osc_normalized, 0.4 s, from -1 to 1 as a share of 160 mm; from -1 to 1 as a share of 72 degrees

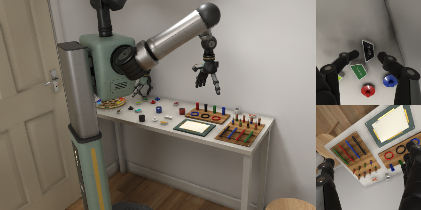R 522 -155 274, 0 0 -100, 0 100 0, 126, tips 0 -75 145, 23 74 147, 0 74 147, -23 74 147. L 483 562 44, -3 21 -98, 100 -1 -3, 34, tips 0 27 145, 23 -103 129, 0 -25 147, -23 -103 129. Base. Camera -399 -1347 797, 43 82 -38, 88 -48 -6

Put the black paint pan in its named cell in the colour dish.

[0.000, 0.000, 0.000, 0.000, 0.000, 0.000, -1.00, 0.000, 0.000, 0.000, 0.000, 0.000, 0.000, 0.000, 0.000, 0.000, 0.000, 0.000, 0.000, 0.003, 0.007, -0.076, -0.002, -0.004, 0.003, 0.52, 0.000, -0.024, -0.001, 0.000, 0.000, 0.000, 0.000, 0.024, -0.002, 0.000, 0.000, 0.000, 0.000, 0.000, 0.000]
